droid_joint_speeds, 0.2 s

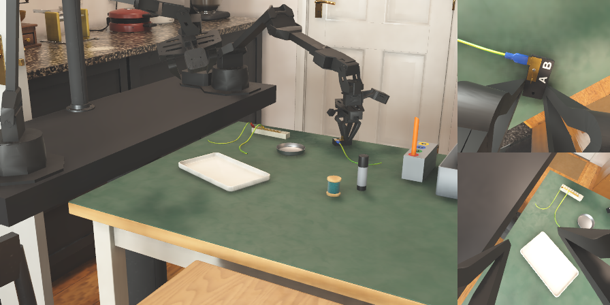R joints 40 7 94 34 72 76, 312 -116 242, -23 49 -84, 73 66 19, 66. L joints 24 56 50 -2 73 62, 590 242 15, 4 1 -100, -61 79 -1, 24. Camera 1154 -1322 540, -50 81 -33, 85 52 -1

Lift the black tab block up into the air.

[0.00, 0.00, 0.00, 0.00, 0.00, 0.00, 0.00, 0.00, 0.00, 0.00, 0.00, -0.05, 0.00, 0.79]
